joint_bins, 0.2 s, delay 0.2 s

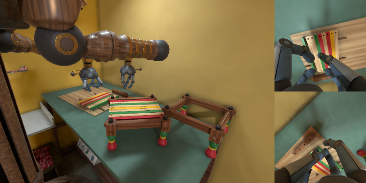R joints 21 86 -95 83 87 -82 -114, 749 -10 141, 2 3 -100, -100 6 -2, 0, tips 0 23 165, 24 4 182, -1 28 184, -22 3 182. L joints 48 81 -97 135 75 -96 25, 488 157 145, 5 8 -100, -48 88 5, 15, tips 0 0 179, 34 0 132, 0 -34 132, -34 0 132. Torso joints 302. Base. Camera -152 -633 517, 81 47 -37, 51 -86 3

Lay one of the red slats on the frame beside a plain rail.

128 128 128 128 128 128 128 18 128 126 129 130 128 127 128 130 128 126 128 126 128 128 128 128 128 128 128 19 128 128 128 128 128 128 128 128 128 128 128 128 128 128 128 128
